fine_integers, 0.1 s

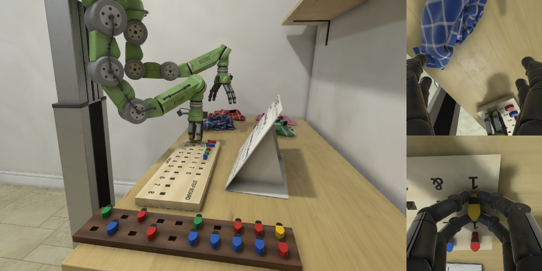R 382 24 41, 0 0 -100, 17 99 0, 7, tips 19 -11 147, 18 11 147, -18 10 146, -18 -11 146. L 520 312 188, 0 0 -100, 73 -68 0, 126, tips 18 74 147, 18 -74 147, -18 -74 147, -18 74 147. Base. Camera 406 -1120 379, 1 96 -27, 100 0 1
38192,2440,4087,2637,31298,-47,658,1916,-1117,14654,1842,1141,14658,-1842,1027,14623,-1842,-1097,14623,51963,31233,18835,28779,12484,14,12610,1842,7400,14657,1842,-7407,14654,-1842,-7407,14654,-1842,7408,14653,0,0,0

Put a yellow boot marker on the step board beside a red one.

38227,2410,3998,2633,31297,-74,1068,1916,-1355,14668,1842,1368,14670,-1842,1265,14639,-1842,-1279,14641,51984,31242,18828,28793,12490,19,12610,1842,7401,14657,1842,-7408,14653,-1842,-7408,14653,-1842,7409,14653,-5,0,1
